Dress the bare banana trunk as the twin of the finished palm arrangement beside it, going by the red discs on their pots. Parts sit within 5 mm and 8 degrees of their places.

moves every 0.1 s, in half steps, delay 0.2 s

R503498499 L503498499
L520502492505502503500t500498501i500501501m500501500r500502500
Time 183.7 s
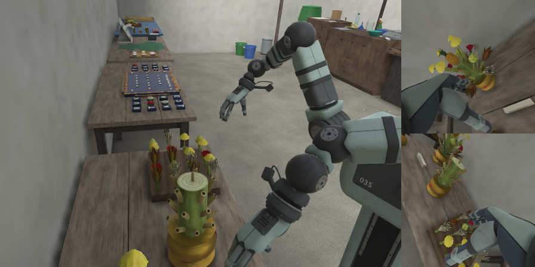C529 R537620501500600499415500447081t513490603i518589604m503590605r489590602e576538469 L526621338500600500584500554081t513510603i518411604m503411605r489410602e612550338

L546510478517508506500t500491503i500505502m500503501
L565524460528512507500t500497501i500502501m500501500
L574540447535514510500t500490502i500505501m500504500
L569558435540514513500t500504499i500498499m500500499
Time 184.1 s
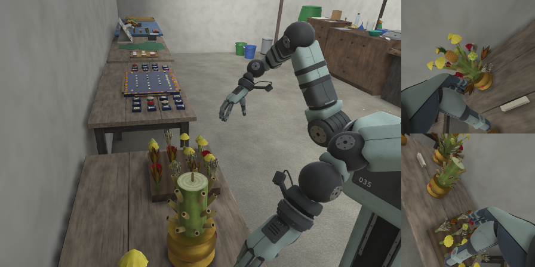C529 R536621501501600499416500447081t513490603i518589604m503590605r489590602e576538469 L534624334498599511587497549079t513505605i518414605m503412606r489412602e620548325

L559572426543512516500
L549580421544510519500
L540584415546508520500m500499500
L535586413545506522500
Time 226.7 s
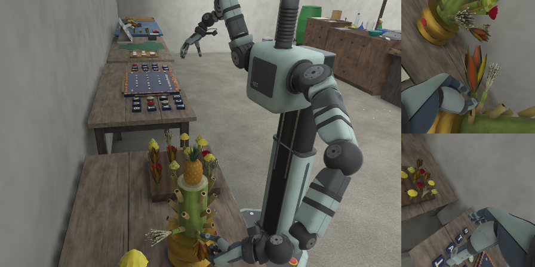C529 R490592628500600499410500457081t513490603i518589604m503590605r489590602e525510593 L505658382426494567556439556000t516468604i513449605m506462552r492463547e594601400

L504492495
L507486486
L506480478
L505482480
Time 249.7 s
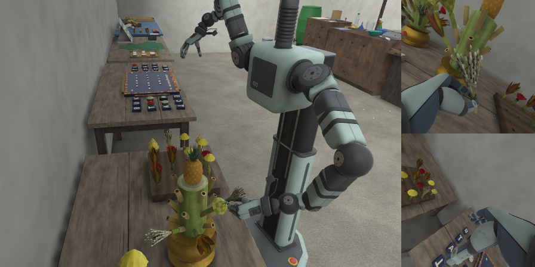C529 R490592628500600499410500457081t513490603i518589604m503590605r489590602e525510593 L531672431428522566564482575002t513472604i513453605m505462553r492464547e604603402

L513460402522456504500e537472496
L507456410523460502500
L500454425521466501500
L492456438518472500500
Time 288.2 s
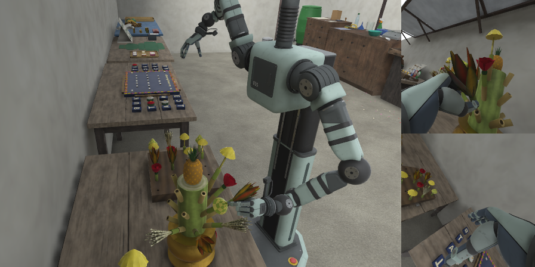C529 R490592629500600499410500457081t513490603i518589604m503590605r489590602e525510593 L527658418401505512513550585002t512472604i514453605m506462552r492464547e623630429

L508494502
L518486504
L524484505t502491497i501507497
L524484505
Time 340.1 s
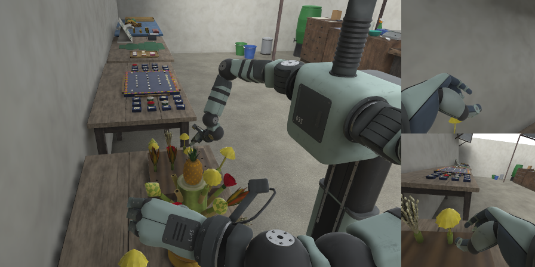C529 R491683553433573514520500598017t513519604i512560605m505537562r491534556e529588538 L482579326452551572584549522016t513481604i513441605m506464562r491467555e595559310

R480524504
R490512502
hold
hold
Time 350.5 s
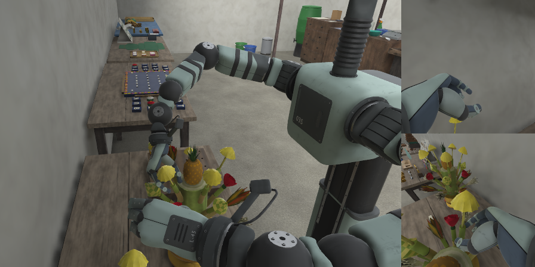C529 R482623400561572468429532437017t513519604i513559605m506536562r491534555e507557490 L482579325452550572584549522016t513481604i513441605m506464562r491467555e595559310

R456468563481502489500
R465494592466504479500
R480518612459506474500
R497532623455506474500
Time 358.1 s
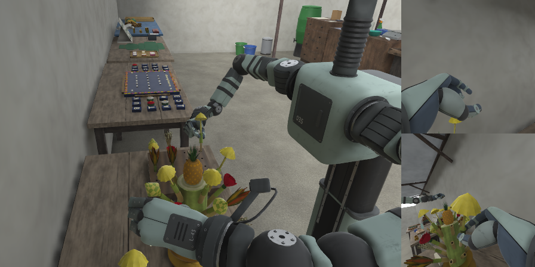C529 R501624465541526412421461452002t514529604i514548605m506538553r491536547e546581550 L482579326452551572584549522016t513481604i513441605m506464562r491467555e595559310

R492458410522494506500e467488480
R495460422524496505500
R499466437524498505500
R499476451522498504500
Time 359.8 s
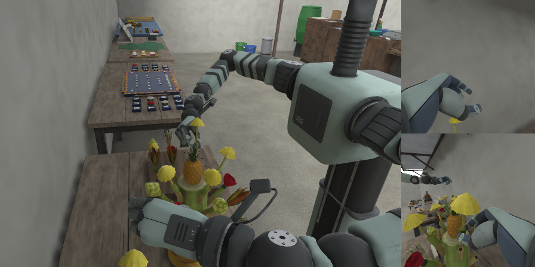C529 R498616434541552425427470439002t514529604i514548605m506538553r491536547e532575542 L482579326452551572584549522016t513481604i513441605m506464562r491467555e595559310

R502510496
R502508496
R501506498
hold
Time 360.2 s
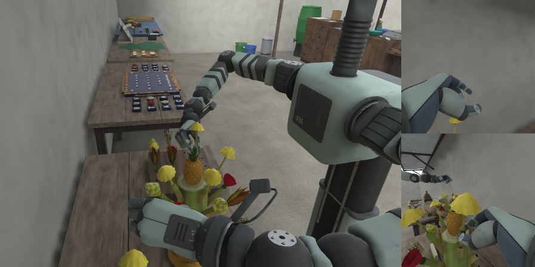C529 R498618434542552425427470439002t514529604i514548605m506538553r491536547e530576541 L482579326452551572584549522016t513481604i513441605m506464562r491467555e595559310

R502500501
hold
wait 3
R504500502
hold
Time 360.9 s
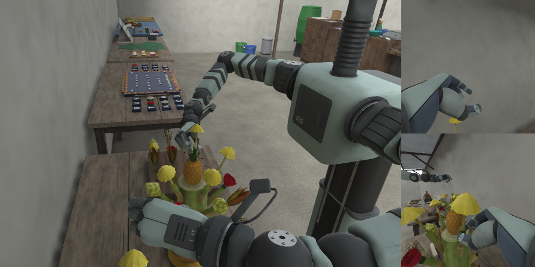C529 R498619433541552425427470439002t514529604i514548605m506538553r491536547e530576540 L482579326452550572584549522016t513481604i513441605m506464562r491467555e595559310

hold
R501498503
hold
R502500501
R502510496
R502522492
R502526490
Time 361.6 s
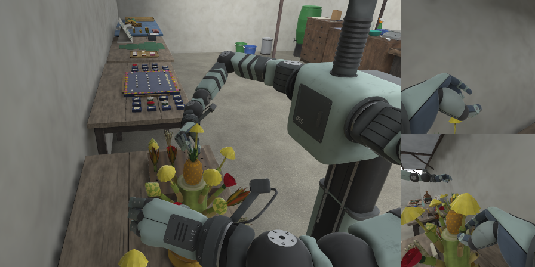C529 R498619433541552425427470439002t514529604i514548605m506538553r491536547e530577540 L482579326452551572584549522016t513481604i513441605m506464562r491467555e595559310

R502524490t501506499i501493498
R501516494t500502499i500498499
R501508498t500499500i500501500
hold
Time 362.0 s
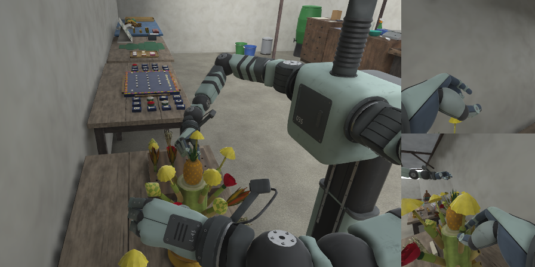C529 R498624431541552425427470439002t514528604i514548605m506538553r491536547e527579537 L482579326452551572584549522016t513481604i513441605m506464562r491467555e595559310

Rt500499500i500501500
Ri500501500
Rt500497500i500503500
Rt500492500i500509500m500499502r500499502
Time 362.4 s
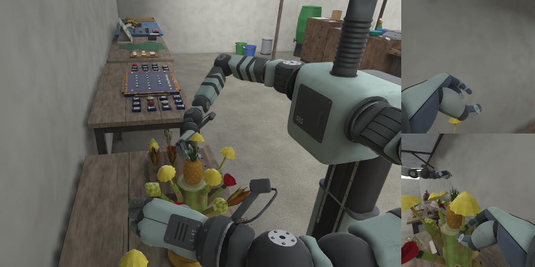C529 R498625431541552425427470439004t514527604i514550605m506538553r491536547e527579537 L482579326452550572584549522016t513481604i513441605m506464562r491467555e595559310

Rt499492500i499509500m500500504r500499504
Rm500500506r500498505
Rt499498500m500500505r500499505
Rm500500505r500499504
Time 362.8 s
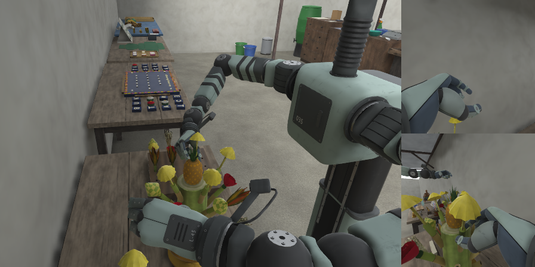C529 R498625431541552425427470439015t513520604i513558605m506537555r492535550e527579537 L482579326452551572584549522016t513481604i513441605m506464562r491467555e595559310

R500496504m500499504r500500503
R494488517
R485478533
R475470548
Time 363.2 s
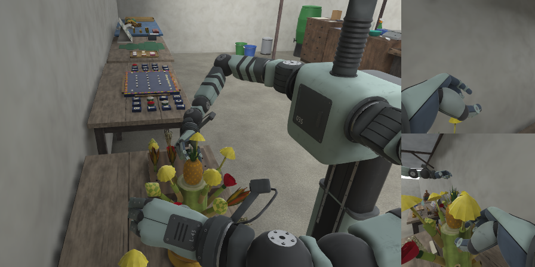C529 R497625431542552425427470439017t513519604i513560605m506536561r492534555e528578538 L482579326452550572584549522016t513481604i513441605m506464562r491467555e595559310

R468468562497498496500
R464482580494490490500
R463500596487484485500
R473522607484480482500
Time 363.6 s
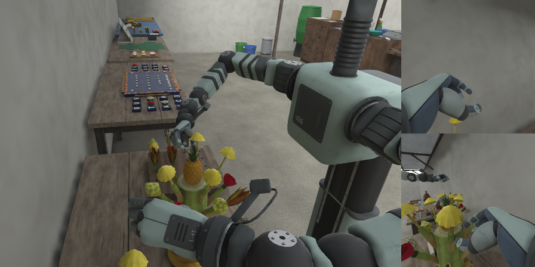C529 R491619443544550425427471438016t513519604i513560605m506536562r492534555e533576542 L482579326452550572584549522016t513481604i513441605m506464562r491467555e595559310

R489542612484480477500
R507550612486486478500
R518552611490492480500
R529554611495498482500
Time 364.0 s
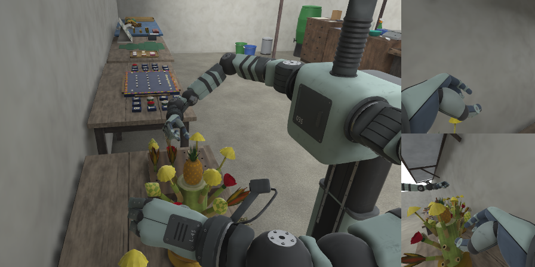C529 R487624466560534427432474432016t513519604i513560605m506536562r492534555e533582542 L482579326452551572584549522016t513481604i513441605m506464562r491467555e595559310

R536556610500504487500
R540552607505510489500
R544554607511516492500
R545558606516522494500
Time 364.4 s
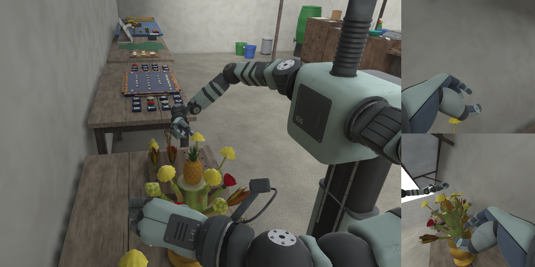C529 R493636490563526426429480433016t513519604i513560605m506536562r492534555e541592545 L482579326452551572584549522016t513481604i513441605m506464562r491467555e595559310

R542562602520528496500
R530570594524534500500
R518580584530536503500
R496592556531534504500
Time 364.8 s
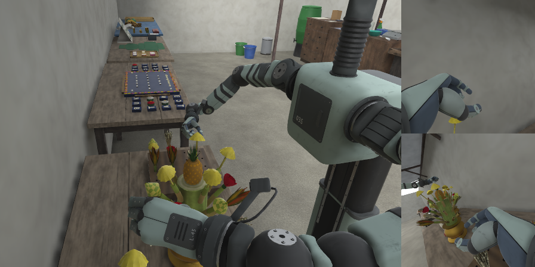C529 R500649513550533420417491445016t513519604i513560605m506536562r492534555e551594550 L482579326452551572584549522016t513481604i513441605m506464562r491467555e595559310

R474600523531530506500
R460598492524520505500
R459586469516510503500e474542470
R474572452511504501500
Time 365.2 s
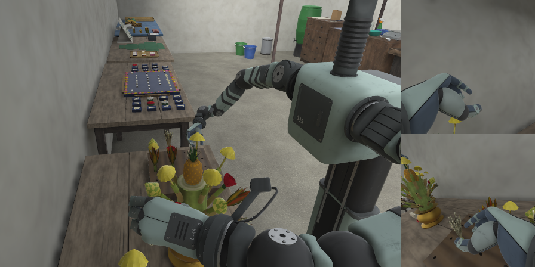C529 R497670522528552420406498466016t513519604i513560605m506536562r492534555e550600547 L482579326452551572584549522016t513481604i513441605m506464562r491467555e595559310

R492556447506502501500
R506542450
R514532458
R514522467
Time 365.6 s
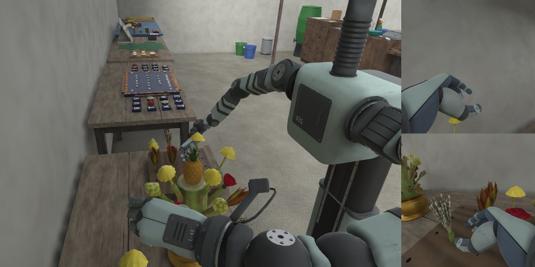C529 R492685512525557422405499468016t513519604i513560605m506536562r492534555e547607542 L482579326452551572584549522016t513481604i513441605m506464562r491467555e595559310

R509516476
R506506487
hold
R502498501
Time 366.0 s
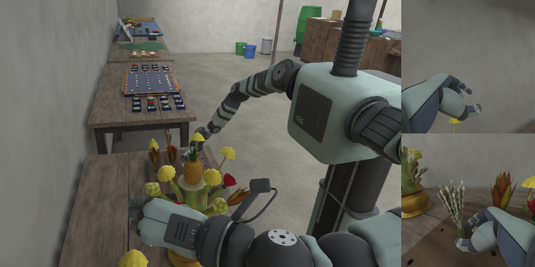C529 R494690506525558422405499468016t513519604i513560605m506536562r492534555e546609541 L482579326452551572584549522016t513481604i513441605m506464562r491467555e595559310

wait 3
Rt500503500i500497500
Ri500497499
Rt501507499i501492498m500501498r500500498
Rt500501500i500498500m500501501r500500501
Rt500503501i500498501r500500501
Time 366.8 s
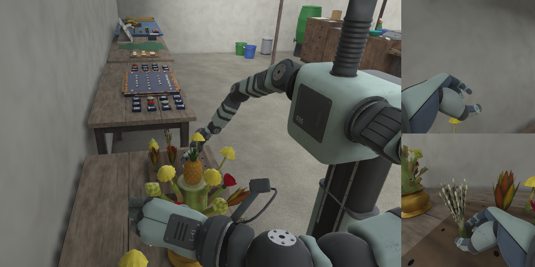C529 R494689506525558422405499468013t513521604i513557605m506536562r492534555e546609541 L482579326452551572584549522016t513481604i513441605m506464562r491467555e595559310

Ri499499501
Rt500503500i500497500
Rt500505500i500495500
Rt500506500
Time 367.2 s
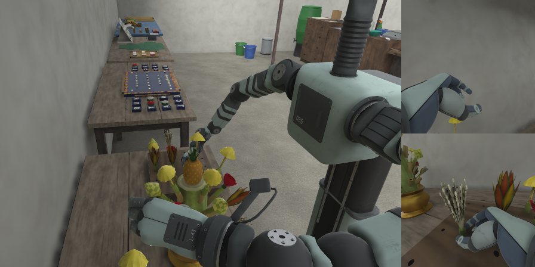C529 R494689506525558422405499468009t513524605i513554605m506537563r492534556e546609541 L482579326452551572584549522016t513481604i513441605m506464562r491467555e595559310

Ri500496500
Rt499501499i500498499
Rt500505498i501493498m500500498r500500499
Rt501509496i502490496m500500497r500500497
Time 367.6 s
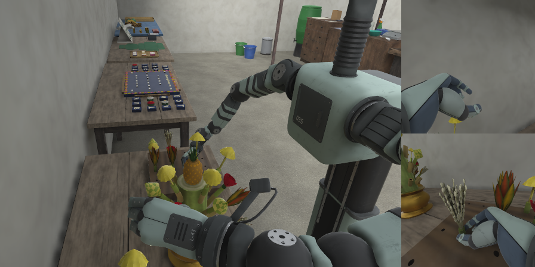C529 R494689506525558422405499468004t513528605i513551606m506537563r492534556e546609541 L482579326452551572584549522016t513481604i513441605m506464562r491467555e595559310

R500496500t501510497
R500482500t501510497m500500497
R502462501m500500497r500500498
R505444498499498502500i501492498r500500498
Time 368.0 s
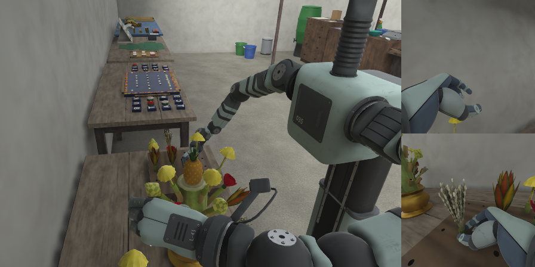C529 R494689506525558422405499468003t513528604i514549605m506537560r492534553e546607542 L482579326452551572584549522016t513481604i513441605m506464562r491467555e595559310

R510436489496496505500m500500497r500500498
R524442463490488515500
R540450435483480527500i501491497m500500497r500500498
R542460412476476533500
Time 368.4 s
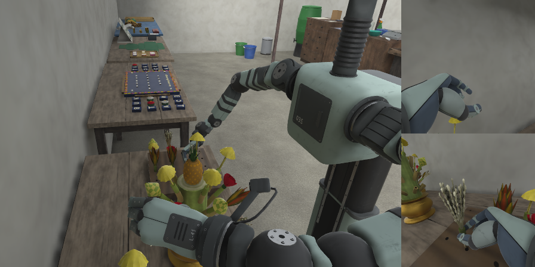C529 R495677504525557422406495466002t513529604i513549605m506537557r492534551e548596548 L482579326452551572584549522016t513481604i513441605m506464562r491467555e595559310

R536464396471474533500
R526466389469474532500m500500498r500501498
R520464388469474532500e482546469
R519460390467474531500
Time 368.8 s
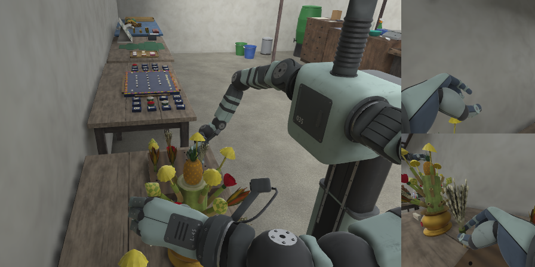C529 R503668481528547416420463453002t513529604i513549605m506537554r492534549e546601545 L482579326452551572584549522016t513481604i513441605m506464562r491467555e595559310

R524458398468476529500
R527458411472478526500r500501499
R530460423477480525500
R531464435480484524500
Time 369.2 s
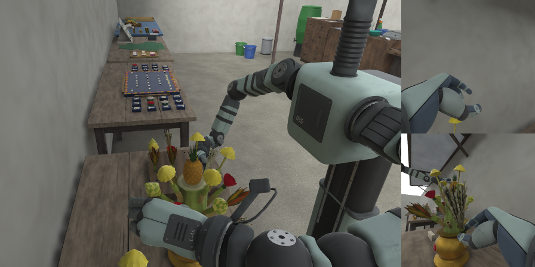C529 R507660460534536413438439451002t513529604i513549605m506537553r492535548e541609538 L482579326452551572584549522016t513481604i513441605m506464562r491467555e595559310

R528472447483486521500
R521484457488488516500
R515492465490492511500
R508496479
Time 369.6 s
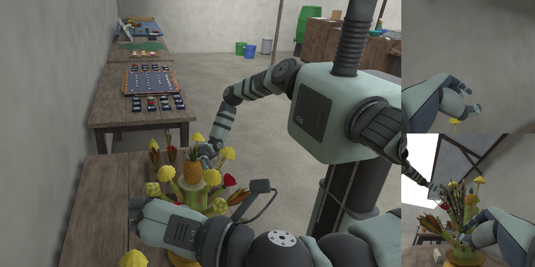C529 R513653447539530413455423454002t513529604i513548605m506537553r491536547e537612532 L482579326452551572584549522016t513481604i513441605m506464562r491467555e595559310

hold
R501498503500500500500
hold
R502500501
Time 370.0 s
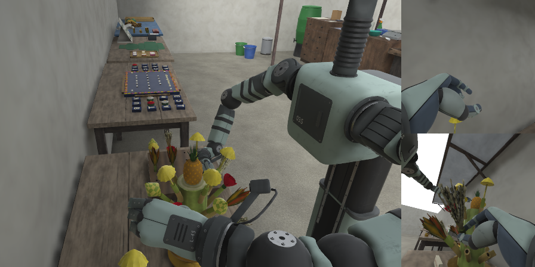C529 R515652443540528413459421455002t513529604i513548605m506537553r491536547e536613531 L482579326452550572584549522016t513481604i513441605m506464562r491467555e595559310

R498506495
R493512488
R491512487
R494510488
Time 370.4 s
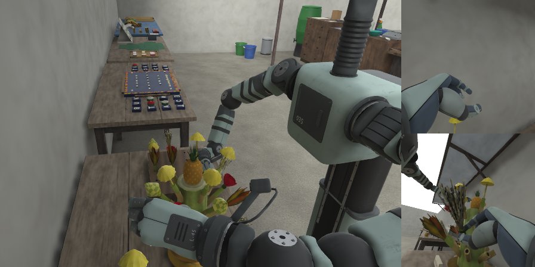C529 R514653442540528413459421455002t513529604i513548605m506537553r491536547e535614529 L482579326452550572584549522016t513481604i513441605m506464562r491467555e595559310

R495506491
R496504494
R496504494
R496506494
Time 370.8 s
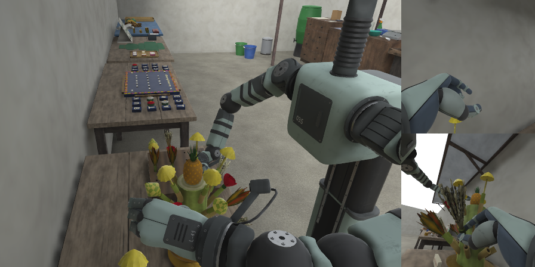C529 R512656440540528413459420455002t513529604i513548605m506537553r491536547e535616526 L482579326452551572584549522016t513481604i513441605m506464562r491467555e595559310

Rt502509497i501493498
hold
R502498501
hold
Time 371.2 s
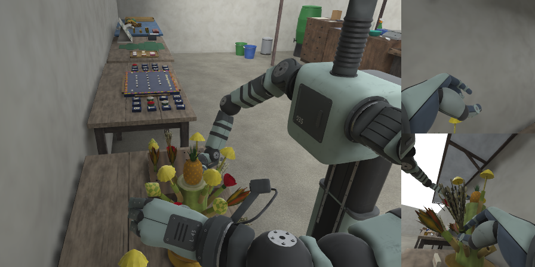C529 R511657438540528413459421455001t513529604i513549605m506537553r491536547e535617525 L482579326452550572584549522016t513481604i513441605m506464562r491467555e595559310

R500500500
R497506492
R493512483
R490516480
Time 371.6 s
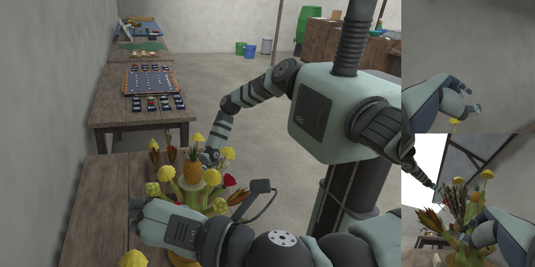C529 R511657438540528413459421455001t513529604i513549605m506537553r491536547e534618524 L482579326452550572584549522016t513481604i513441605m506464562r491467555e595559310

R489516481t501506498i501494498
R494510488t500502499i500498499
Rt500499500i500501500
R500500500
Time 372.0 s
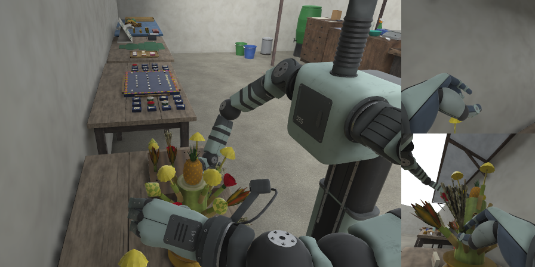C529 R509660434540528413459421455002t513529604i513549605m506537553r491536547e534622519 L482579326452550572584549522016t513481604i513441605m506464562r491467555e595559310

Ri500501500
Rt500499500i500501500
Rt500497500i499503500
Rt500492500i499508500m500500502r500499502
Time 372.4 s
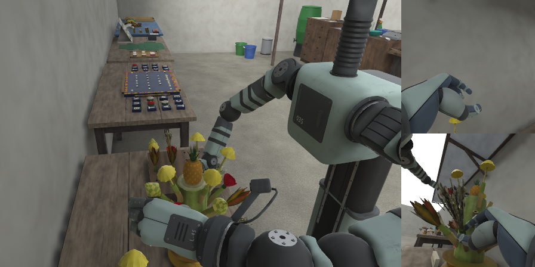C529 R508661434540528413459421455004t513528604i513550605m506537553r491536547e534622519 L482579326452550572584549522016t513481604i513441605m506464562r491467555e595559310

Rt500491500i500509500m500500504r500499504
Rt500494500m500498505r500499504
Ri500503500m499499506r500499505
R501498503m499500505r500499505
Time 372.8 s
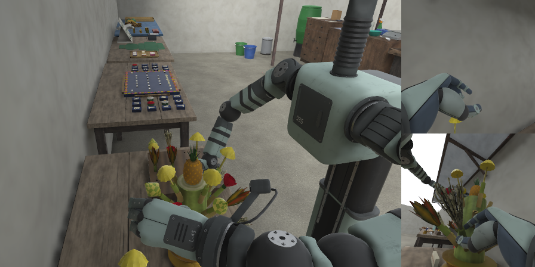C529 R508661433540528413459421455015t513520604i513558605m506537556r492535550e534622519 L482579326452550572584549522016t513481604i513441605m506464562r491467555e595559310

R495494515m499501504
R487490532m500500502
R480486550501506498500m500500501
R476484564500512496500m500500501
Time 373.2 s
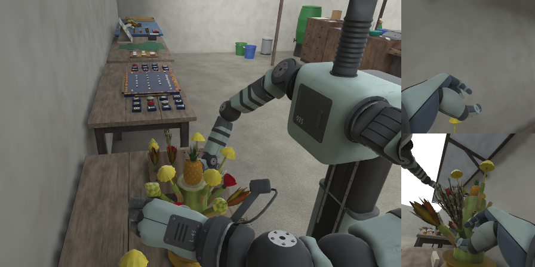C529 R507660435540528413459421455017t513519604i513560605m505536561r492534555e534621520 L482579326452550572584549522016t513481604i513441605m506464562r491467555e595559310

R477488567501524489500e535492548
R484500566501538483500
R490508562501544479500
R494514559500546476500
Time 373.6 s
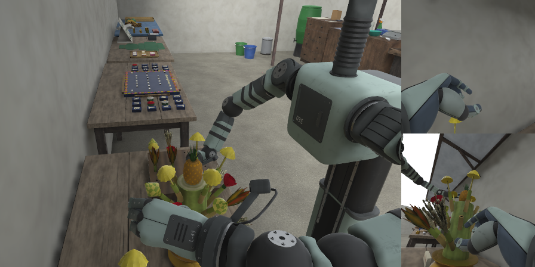C529 R502657448530527408449424461017t513519604i513560605m505536562r492534555e541619530 L482579326452551572584549522016t513481604i513441605m506464562r491467555e595559310

R495518557500546476500
R496522560499546475500
R496526560499544473500
R498530561498544472500
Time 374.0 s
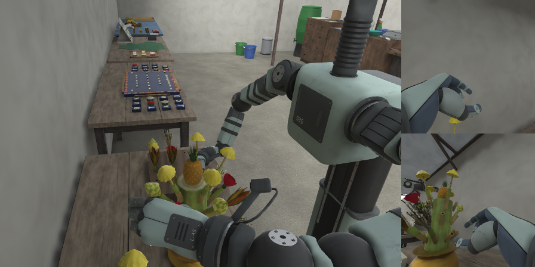C529 R499661461502525403426435482017t513519604i513560605m505536562r492534555e551618537 L482579326452550572584549522016t513481604i513441605m506464562r491467555e595559310

R499530564498544472500
R499532564496542471500
R497532563496542471500
R497534563496542471500e531502508
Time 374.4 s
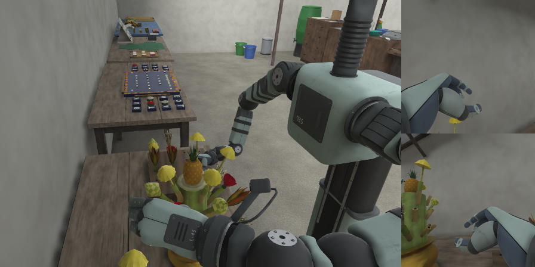C529 R498667475475526407412453510017t513519604i513560605m505536562r492534555e558617541 L482579326452550572584549522016t513481604i513441605m506464562r491467555e595559310

R496534564496544471500
R496534564496544471500
R494530564495544473500
R492528563496544476500
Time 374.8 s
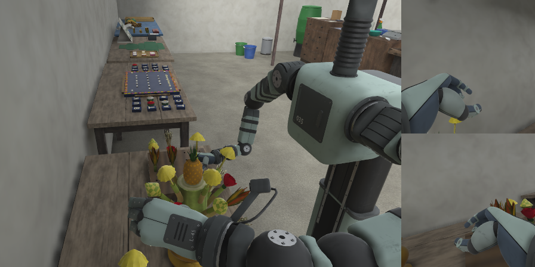C529 R496675489453531417412473540017t513519604i513560605m505536562r492534555e564617543 L482579326452551572584549522016t513481604i513441605m506464562r491467555e595559310

R489524561496544476500
R485520559498546477500
R481516558500548478500
R480512552499548479500e503502499
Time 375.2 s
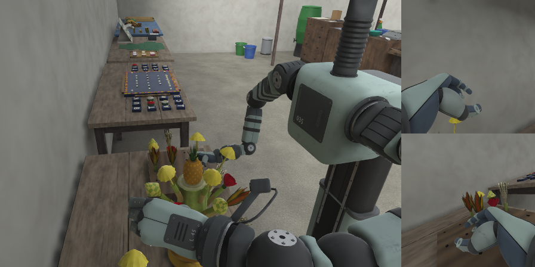C529 R493681503435539435427490567017t513519604i513560605m505536562r492534555e565616544 L482579326452551572584549522016t513481604i513441605m506464562r491467555e595559310

R476506546500548482500
R472500540504548482500
R463500527506546483500
R455504516505542485500
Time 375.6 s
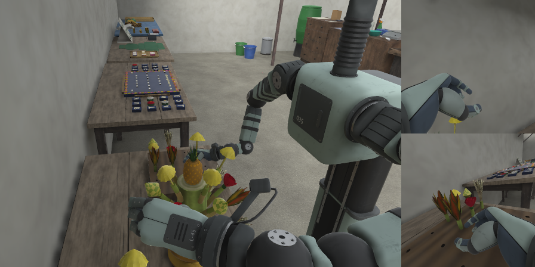C529 R487684515422549461455499589017t513519604i513560605m505536562r492534555e564617543 L482579326452551572584549522016t513481604i513441605m506464562r491467555e595559310

R455512505504526491500
R458520495502512496500
R466522493
R476518495500500500500e494520480
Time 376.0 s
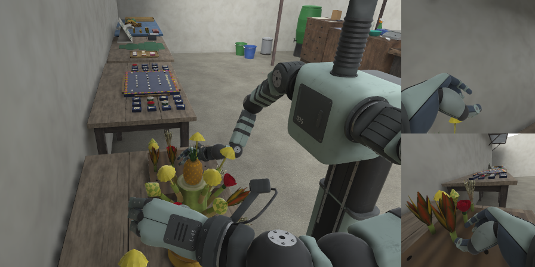C529 R477686518420557482478499598017t513519604i513560605m505536562r492534555e560623536 L482579326452551572584549522016t513481604i513441605m506464562r491467555e595559310

R486512498
hold
hold
hold
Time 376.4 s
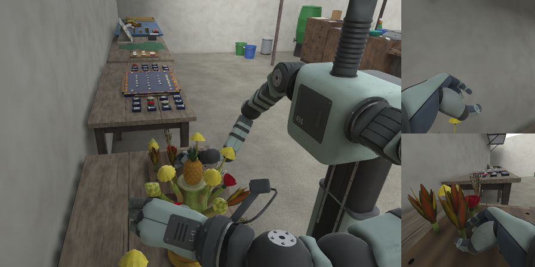C529 R472689517420557483479499598017t513519604i513560605m505536562r492534555e559626533 L482579326452551572584549522016t513481604i513441605m506464562r491467555e595559310

Rt500502500i500498500
R502498501t500504500i500496500
hold
Rt500504500i500495500
Rt500503500i500495500
Rt499503500
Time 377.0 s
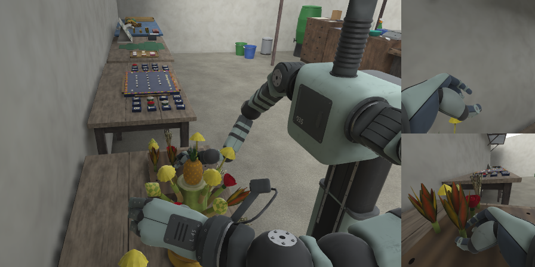C529 R472689517420557483479499598012t513522604i513556605m505536562r492534555e559626533 L482579326452550572584549522016t513481604i513441605m506464562r491467555e595559310

Rt499503500i500495500
Rt499503500i500495500
Rt500503500i500495500
Rt500504500i500498500
